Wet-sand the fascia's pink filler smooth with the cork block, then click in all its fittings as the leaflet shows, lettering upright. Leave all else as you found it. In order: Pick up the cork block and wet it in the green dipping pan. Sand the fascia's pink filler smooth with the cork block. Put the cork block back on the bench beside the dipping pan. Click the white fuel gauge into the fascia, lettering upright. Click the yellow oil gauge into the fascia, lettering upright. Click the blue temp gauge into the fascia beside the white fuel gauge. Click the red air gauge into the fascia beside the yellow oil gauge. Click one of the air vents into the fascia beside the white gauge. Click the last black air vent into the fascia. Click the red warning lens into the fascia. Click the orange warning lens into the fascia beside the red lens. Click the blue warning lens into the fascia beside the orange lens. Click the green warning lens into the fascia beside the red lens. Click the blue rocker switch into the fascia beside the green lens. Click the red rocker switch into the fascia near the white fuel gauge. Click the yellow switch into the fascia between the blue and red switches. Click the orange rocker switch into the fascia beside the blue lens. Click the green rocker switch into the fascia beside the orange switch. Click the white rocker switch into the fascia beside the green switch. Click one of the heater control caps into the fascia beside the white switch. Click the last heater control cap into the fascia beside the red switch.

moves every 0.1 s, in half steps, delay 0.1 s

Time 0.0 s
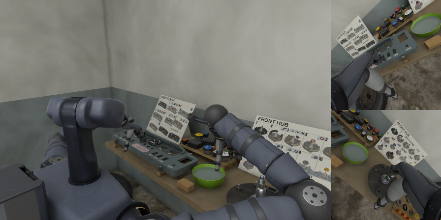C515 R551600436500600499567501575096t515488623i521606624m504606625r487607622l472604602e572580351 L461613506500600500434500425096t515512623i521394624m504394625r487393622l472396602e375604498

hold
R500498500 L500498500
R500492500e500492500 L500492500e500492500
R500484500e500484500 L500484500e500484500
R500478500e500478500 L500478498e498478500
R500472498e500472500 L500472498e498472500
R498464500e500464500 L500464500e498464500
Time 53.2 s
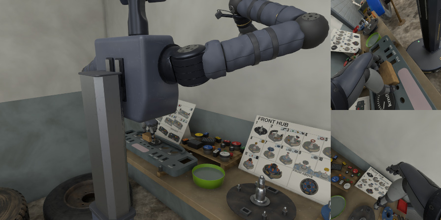C515 R586513506499600499573501568096t515488623i521606624m504606625r487607622l472604602e599493420 L473624563500600501436499577044t515494624i516416626m506455563r490457556l478458551e395533571

L500456498t502462493i502535492
L500466498
L500478500
L500490500
hold
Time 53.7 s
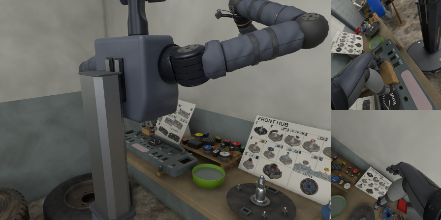C515 R586513506499600499573501568096t515488623i521606624m504606625r487607622l472604602e599493420 L473616563500600501436499577044t515494624i514416625m506455563r490457556l478458551e394528571

Lt503463494i504534493
hold
L500500500 B500500499
B500500491
B500500475
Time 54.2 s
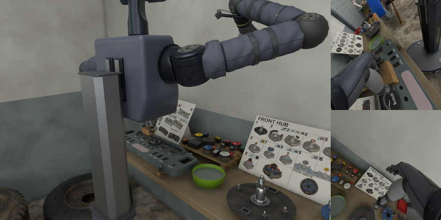C515 R586513505500600499574501567096t515488623i521606624m504606625r487607622l472604602e599493418 L474616563500600501437500578044t515494624i516416626m506455563r490457556l478458551e395528571

R502500498 Lt503462493i503535492 B500500457
L504498498 B500500444
R505500494 B500500437
R503500494 B500500436
L500500498500502500500 B500500440
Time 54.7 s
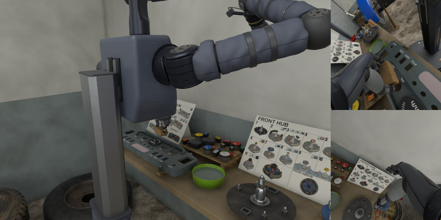C515 R595513479499600499586501551096t515488623i521606624m504606625r487607622l472604602e589493392 L497616559500600501454499589044t515494624i515416625m506455563r490457556l478458551e420528584

Lt504463494i503534493 B500500449
B500500463
R496500504 B500500481
L498500502
R498500504 L496500502500498500500
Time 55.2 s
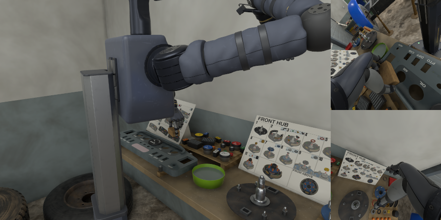C515 R597513464499600500591501541096t515488623i521606624m504606625r487607622l472604602e581493379 L509616555500600501466499594044t516494624i515416625m506455563r490457556l478458551e436529588

Lt502462493i503535492
hold
hold
L501500494t502463494i505534493
L506506475500498500500i505533494
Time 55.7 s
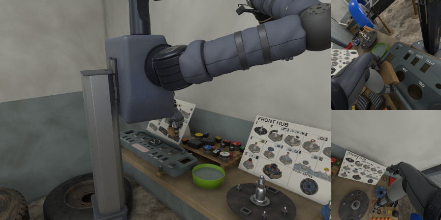C515 R597513465499600500591501541096t515488623i521606624m504606625r487607622l472604602e581493379 L508616555500600501464499593044t516494624i514416625m506455563r490457556l478458551e436528588

L512512451500496500500t501464494
L518520422500494500500t502463493i503535492
L524526398500492500500t502461493i503538491
L527528385500490500500t503461493i503537491
L526528381500490500500i502535492
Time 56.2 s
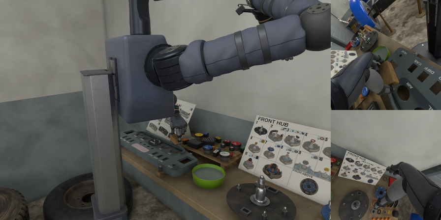C515 R597513465499600499591501541096t515488623i521606624m504606625r487607622l472604602e581493379 L513622533499600501459499591044t515494624i516416626m506455563r490457556l478458551e441541586

L526528381500488498500
L526530383500488498500
L526530383500488500500
L528530383502488500500t503462494i504534493
L528528383502486498500
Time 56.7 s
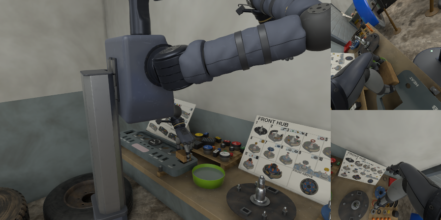C515 R597513465499600499591501541096t515488623i521606624m504606625r487607622l472604602e581493379 L520631501499600501449499586044t515494624i514416625m506455563r490457556l478458551e452566574

L527530387500484498500
L522538402500480498500
L516548424502480498500t502461493i505537492
L509562459500486498500t503456490i506542488
L503572490t503455489i506544487
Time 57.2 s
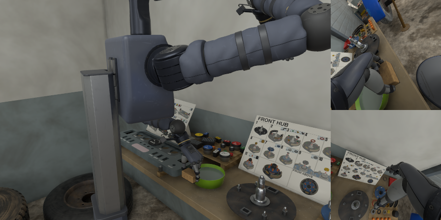C515 R597513465499600500591501541096t515488623i521606624m504606625r487607622l472604602e581493379 L525643478500600501436499577044t515494624i515416625m506455563r490457556l478458551e455585553

L500564502500500500500t503454489
L498548502t503455490i502541489
L498534502t506457491i499540489
L498524500t506468495i499531494
Lt501489500i501511500
